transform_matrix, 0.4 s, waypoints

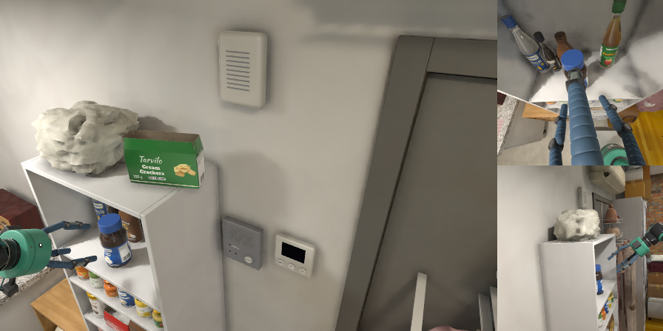R 380 224 165, 79 15 -59, 46 -79 41, 87. Camera 52 -485 765, 76 44 -48, 50 -87 0
matrix: 0.407 0.459 0.790 0.380 0.593 -0.790 0.154 0.224 0.695 0.406 -0.594 0.165; gripper: 0.087

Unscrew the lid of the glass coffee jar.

matrix: 0.221 0.132 0.966 0.480 0.500 -0.866 0.003 0.250 0.837 0.483 -0.257 0.180
